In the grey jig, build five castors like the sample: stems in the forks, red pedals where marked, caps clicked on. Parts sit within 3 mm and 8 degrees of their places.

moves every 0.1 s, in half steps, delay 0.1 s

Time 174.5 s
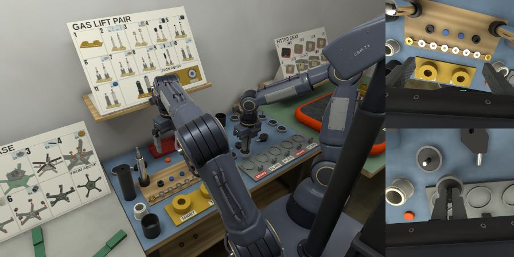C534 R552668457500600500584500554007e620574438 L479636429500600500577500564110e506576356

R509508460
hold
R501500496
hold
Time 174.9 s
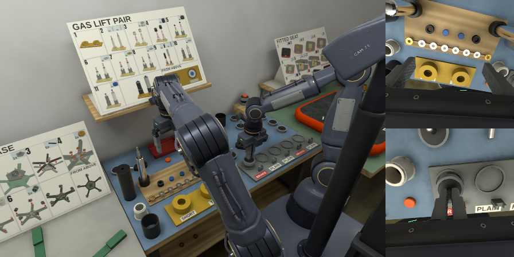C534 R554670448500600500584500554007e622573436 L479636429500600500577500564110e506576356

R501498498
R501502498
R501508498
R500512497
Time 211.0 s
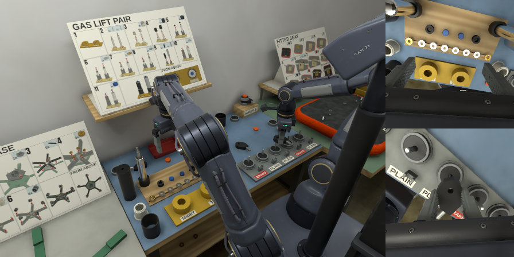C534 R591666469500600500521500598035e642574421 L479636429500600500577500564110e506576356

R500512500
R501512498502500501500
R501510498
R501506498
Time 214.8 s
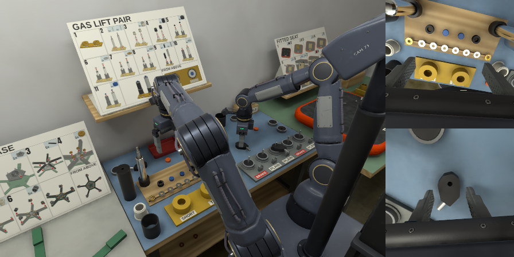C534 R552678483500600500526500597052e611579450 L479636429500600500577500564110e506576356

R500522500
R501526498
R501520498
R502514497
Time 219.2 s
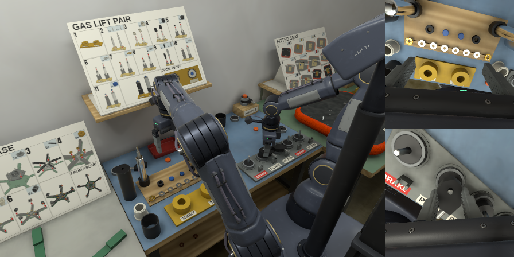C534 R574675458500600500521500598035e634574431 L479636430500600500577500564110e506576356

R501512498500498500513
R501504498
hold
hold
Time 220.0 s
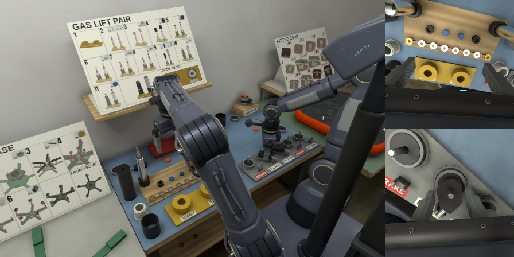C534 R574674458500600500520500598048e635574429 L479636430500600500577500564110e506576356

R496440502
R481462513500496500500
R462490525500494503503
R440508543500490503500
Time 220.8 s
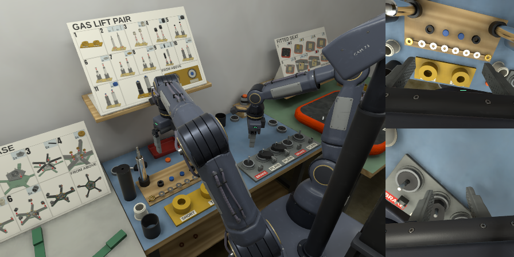C534 R557667470498600500509500600052e622575440 L479637430500600500577500564110e506576356

R408522562502482504500
R408520562502482504500
R411518559500484503500
R406518558502482501500e419556555
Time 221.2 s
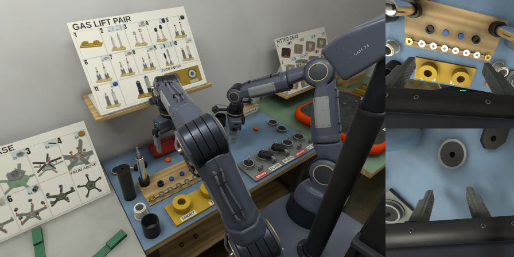C534 R536672486496600499495501600052e601584456 L479636429500600500577500564110e506576356

R404520554502482501500
R400518549502482501500
R400514543503484500500
R401510535502484497500
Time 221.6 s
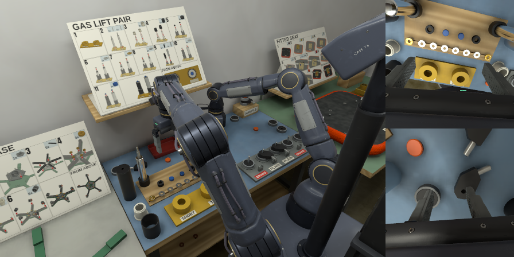C534 R515676497497600499482501598052e582598464 L479636430500600500577500564110e506576356

R405506530502484497500
R422504520502488497500
R446500510503492500500
R473498503503496500500
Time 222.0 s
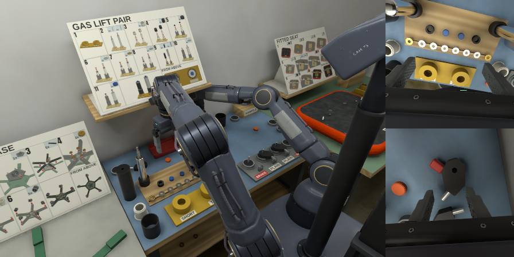C534 R497678503500600499472501596052e564614464 L479636429500600500577500564110e506576356

hold
R500498500
hold
hold
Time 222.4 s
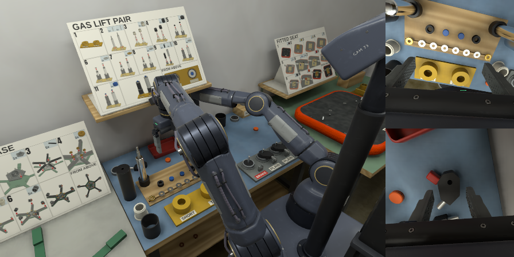C534 R495678504500600500471500596052e562616464 L479636429500600500577500564110e506576356

R503510500
R503522500500498500500
R503526500
R501522498
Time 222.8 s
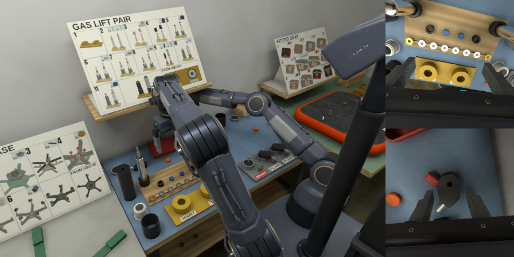C534 R495681504500600500470500595052e563617465 L479636429500600500577500564110e506576356

R501514498
R501508498
hold
hold
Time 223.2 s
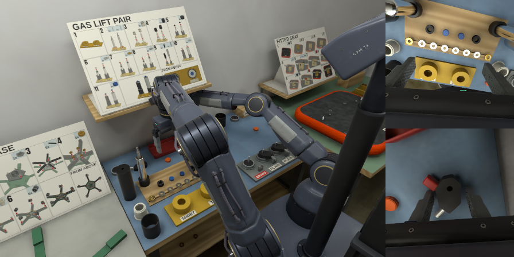C534 R495684504500600500470500596052e563617465 L479636429500600500577500564110e506576356

R503498500499500502474
hold
hold
hold
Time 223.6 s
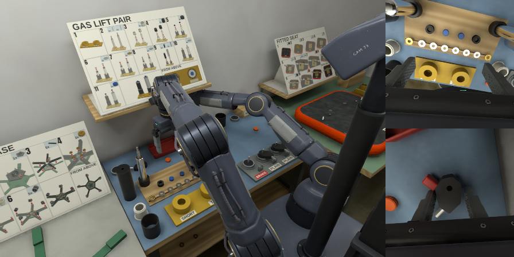C534 R495684504500600500470500596036e563617465 L479636429500600500577500564110e506576356

R501498498
hold
R501496498
R504484498
R507470497502502501500
R529464491499504504500
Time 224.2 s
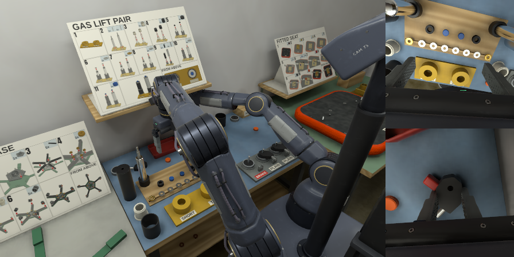C534 R495682504500600500471500596035e564615465 L479636429500600500577500564110e506576356

R553470484497508508500
R579474476497512510500
R591478467497514508500
R596476463498514506500
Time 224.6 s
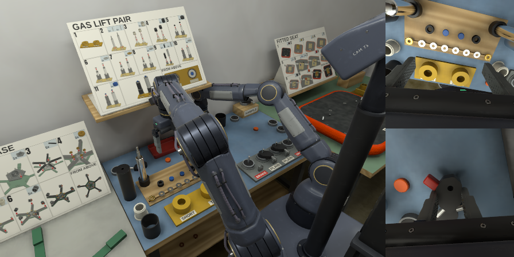C534 R507676500494600499477499597035e582599465 L479636429500600500577500564110e506576356

R595474457499516502500
R593472449498516499500
R587474442500516497500
R582474431500518497500
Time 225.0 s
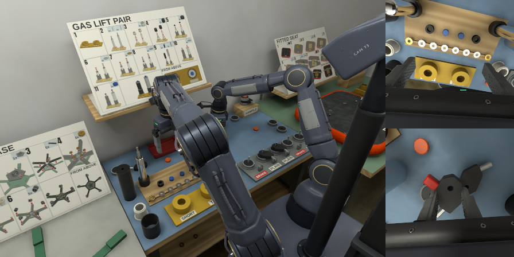C534 R527671490492600500489499599035e600585457 L479636429500600500577500564110e506576356

R572476424499518494500
R567476418499520494500
R562478414499520494500
R559482412497518493500
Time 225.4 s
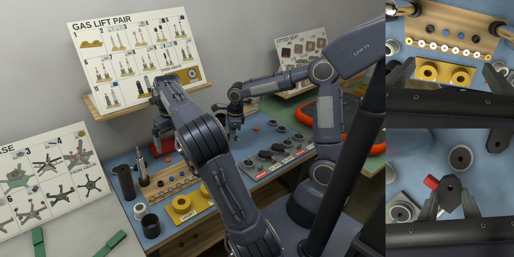C534 R542666473494600501503499600035e614577445 L479636429500600500577500564110e506576356

R557486411497516493500
R554490411499516494500
R550496417499516494500
R538502436498512496500
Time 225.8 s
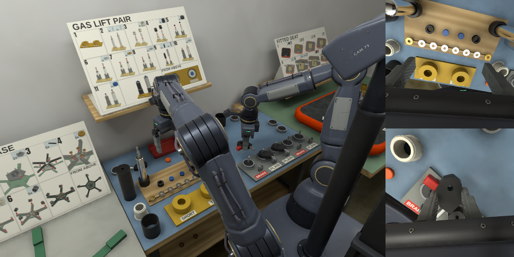C534 R553664455498600501515499599035e625573435 L479636429500600500577500564110e506576356

R528506454498508496500
R515504476
hold
hold
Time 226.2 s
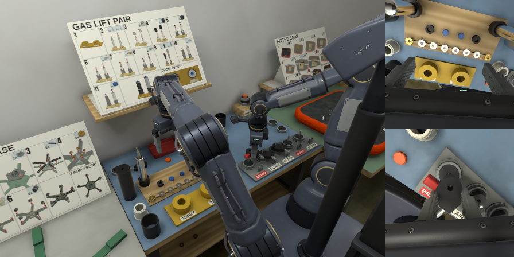C534 R558665447500600500520500598035e628573433 L479636429500600500577500564110e506576356

hold
R498504499
R498510496
R500512497
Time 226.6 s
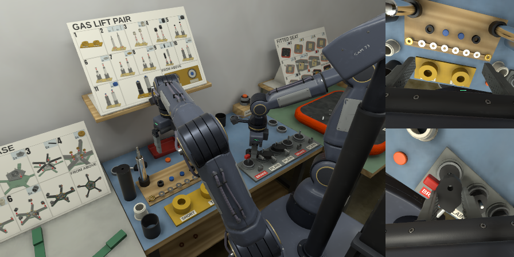C534 R558666447500600500520500598035e627573434 L479636429500600500577500564110e506576356

R501512498
R501512498
R501512498
hold
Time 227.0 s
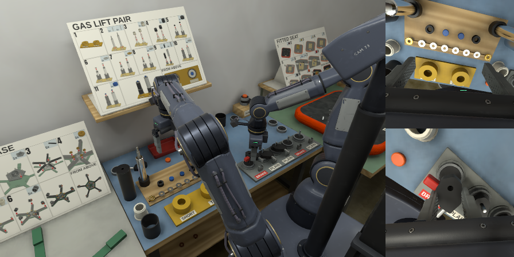C534 R558669447500600500520500598035e626573434 L479636429500600500577500564110e506576356

R500502500
hold
hold
hold
R501514498
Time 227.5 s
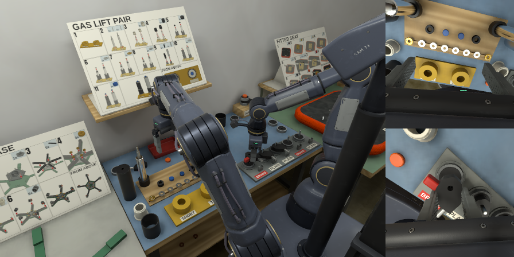C534 R558669447500600500520500598035e625573435 L479636429500600500577500564110e506576356

R501528498
R501532498
R501526498
R501518498
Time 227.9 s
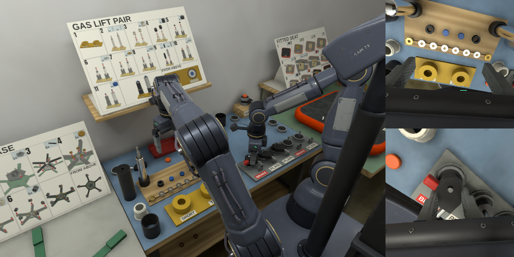C534 R558675447500600500520500598035e622574437 L479636429500600500577500564110e506576356

R501510498500500503513
hold
hold
hold
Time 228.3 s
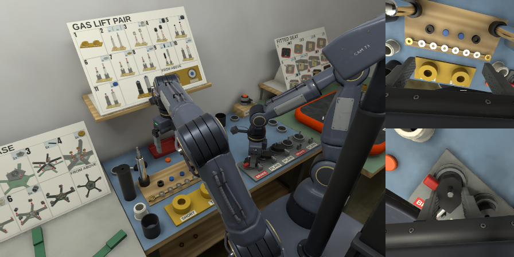C534 R558677447499600500520500598035e622574437 L479636429500600500577500564110e506576356

hold
hold
R501496498
R501478498
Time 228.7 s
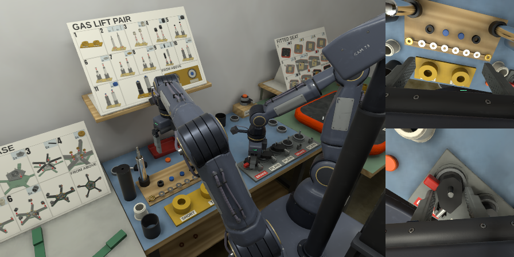C534 R558677447499600500520500598048e622574437 L479636429500600500577500564110e506576356

R501456498
R500438500
R498438506
R488460523
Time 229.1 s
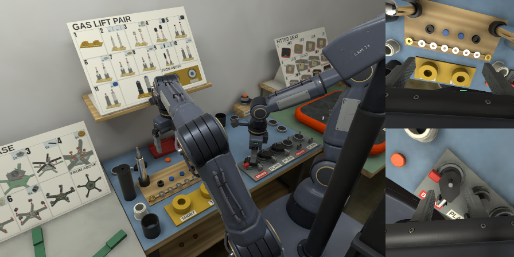C534 R558666447499600500520500598048e627573434 L479636429500600500577500564110e506576356

R477482542500502500504
R462502566
R451512585
R448518593500502500500
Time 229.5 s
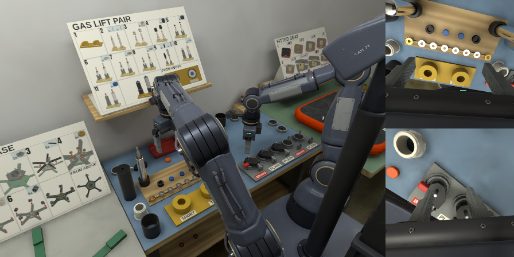C534 R550665460499600500521500598052e619574440 L479636429500600500577500564110e506576356

R448522593
R445524593
R443524592
R438526589502502501500
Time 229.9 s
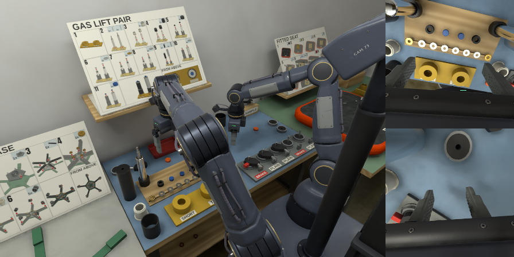C534 R538670481500600499522501598052e605581451 L479636429500600500577500564110e506576356

R432526584
R429524575
R432524567502502501500
R444520553
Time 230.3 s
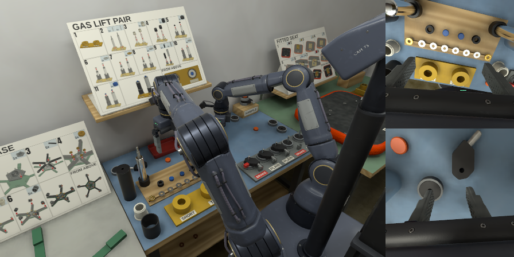C534 R524675497500600499523501597052e589592461 L479636429500600500577500564110e506576356

R460514535
R478506516
hold
R500498500
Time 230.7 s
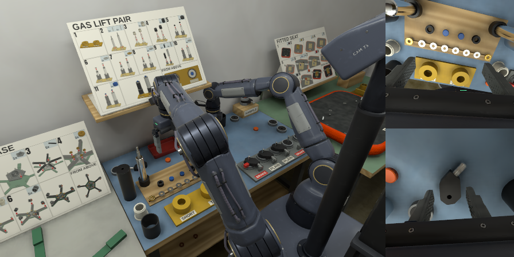C534 R518678502499600500524500597052e584597464 L479636429500600500577500564110e506576356

hold
R500502500
R501512498501504498500
R501522498501506498500
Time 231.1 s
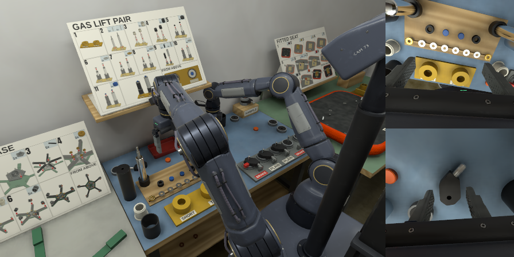C534 R518679503500600500525500597052e583597464 L479636429500600500577500564110e506576356

R500524500500504500500
R502520501
R501512498
R501506498500500500474
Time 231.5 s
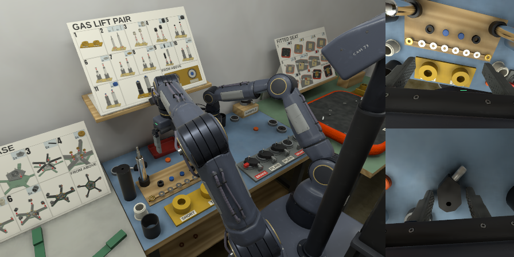C534 R518683503500600500526500596052e582599465 L479636429500600500577500564110e506576356

R501502498
R501500498
hold
hold
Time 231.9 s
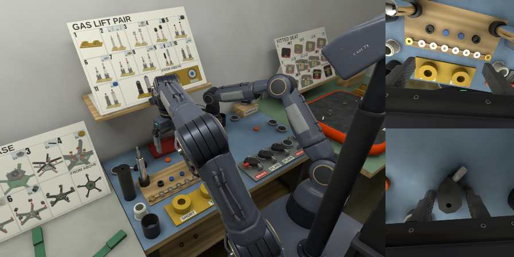C534 R518684503500600500526500596036e582599465 L479636429500600500577500564110e506576356

hold
R501496498
R503482500
R508466499500504500500
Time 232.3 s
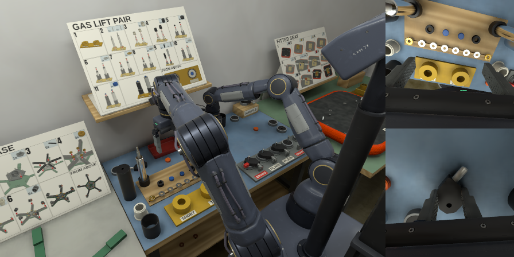C534 R518682503500600500526500596035e582598464 L479636429500600500577500564110e506576356

R524462498502520501500
R544466494502536501500e537470490
R560472492500548500500
R573478491498558499500
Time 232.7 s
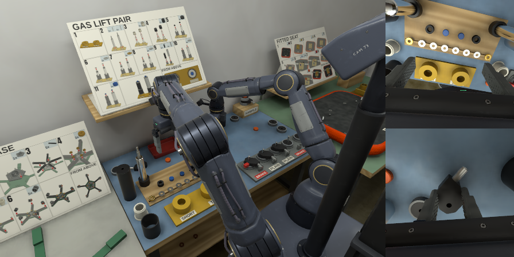C534 R527676502500600501548499588035e590592461 L479636429500600500577500564110e506576356

R577482492500562500500
R579482493500566500500
R577482492500566500500
R577484492500562500500
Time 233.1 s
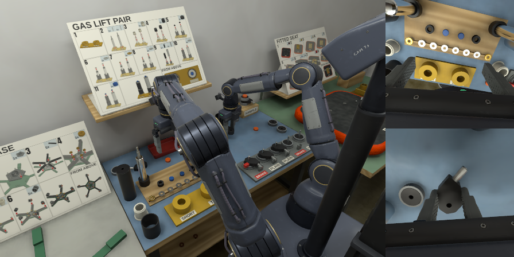C534 R543672500500600501583500556035e601584455 L479636429500600500577500564110e506576356

R577484492500562500500
R579484490498564499500
R576486491498562499500
R576486491500562500500
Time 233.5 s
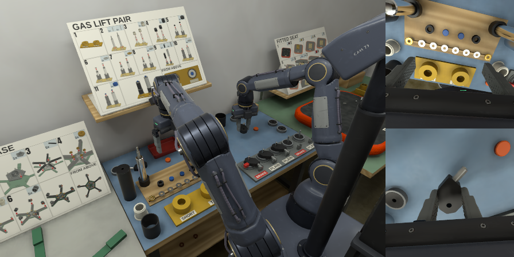C534 R559669498500600500599500513035e611578448 L479636429500600500577500564110e506576356

R577486492500564500500
R580486491500566500500
R579486490500564500500
R577486492501564498500
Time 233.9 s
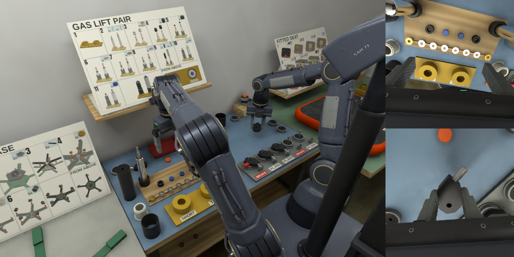C534 R576667496500600501594501466035e621575441 L479636429500600500577500564110e506576356

R576488491500562497500
R577488492498564499500
R576488493500562500500
R579490493500564500500
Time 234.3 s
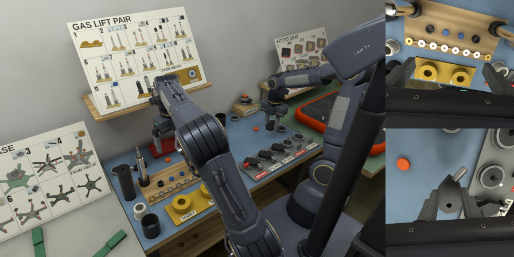C534 R592664495500600500568500427035e630574434 L479636430500600500577500564110e506576356

R579492490500564500500
R576494491500562500500
R577496492500564500500
R575498492500562500500
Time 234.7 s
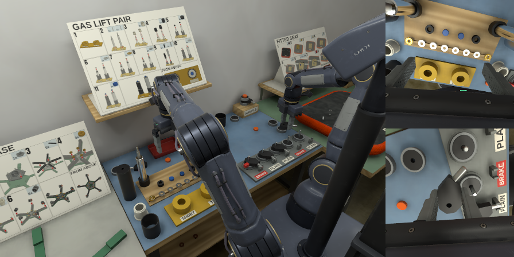C534 R608663493500600500528500404035e637574427 L479636429500600500577500564110e506576356

R576502491500562500500
R572506493500558500500
R556506494500546500500
R538504495501532498500
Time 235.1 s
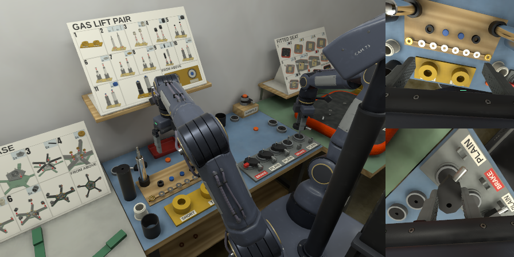C534 R623665492499600500487500401035e641574422 L479636430500600500577500564110e506576356

R520502497500516497500
hold
R501498498500500500500
hold
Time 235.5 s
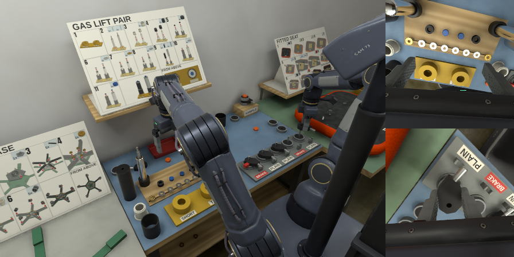C534 R625665491501600500480500402035e641574422 L479636430500600500577500564110e506576356

hold
R500504497
R500508497
R500510497
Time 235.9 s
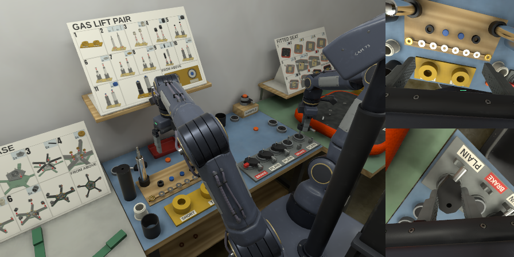C534 R625666491500600500480500402035e641574422 L479636430500600500577500564110e506576356

R500512497
R501512498
R501510498
R501506498
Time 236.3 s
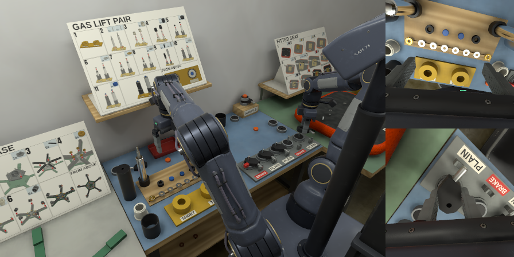C534 R625669491500600500480500402035e640574424 L479636430500600500577500564110e506576356

hold
hold
hold
R500512497
R500528497
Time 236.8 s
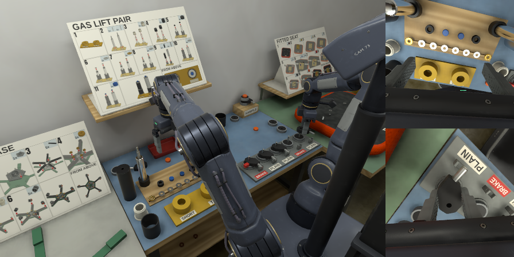C534 R625669491500600500480500402035e639574424 L479636430500600500577500564110e506576356

R501532498
R501526498
R500518497
R498510499500502500513
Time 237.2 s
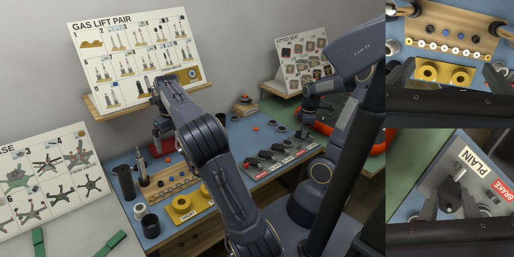C534 R625676491500600499480500402035e637574427 L479636430500600500577500564110e506576356

R500504500
R501500498502500501500
hold
R501494498 L501500496500502500500
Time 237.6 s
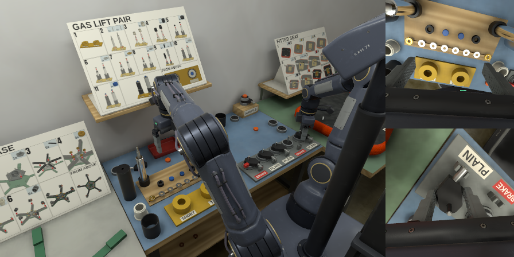C534 R625677491500600500479500402048e637574428 L479636430500600500577500564110e506576356

R501476498 L499514492497512498500
R501456498 L497530488494524495500
R500440500500498500500 L495550479490540493500
R497436500500496500500 L493564475487552493500
